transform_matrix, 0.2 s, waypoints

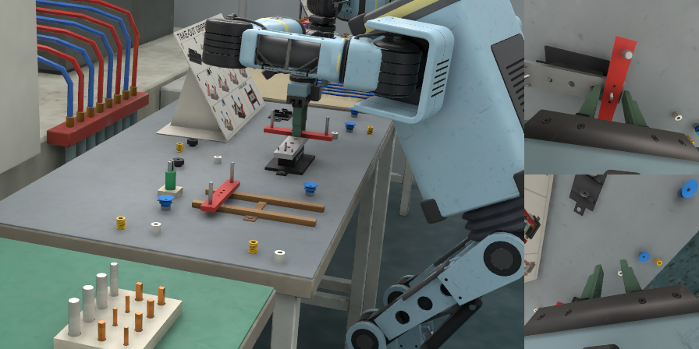R 452 -207 135, 0 1 -100, -54 -84 0, 31. L 375 33 67, 0 1 -100, 26 -97 -1, 39. Base. Camera -472 1680 581, 47 -82 -32, -86 -51 6
right matrix: 0.844 -0.537 -0.004 0.452 -0.537 -0.844 0.005 -0.207 -0.007 -0.002 -1.000 0.135; gripper: 0.031
left matrix: 0.966 0.260 -0.004 0.375 0.260 -0.966 0.006 0.033 -0.002 -0.007 -1.000 0.067; gripper: 0.039
base: 0.000 0.000 0.000

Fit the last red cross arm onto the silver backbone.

left matrix: 0.968 0.252 -0.004 0.374 0.252 -0.968 0.006 0.039 -0.002 -0.007 -1.000 0.085
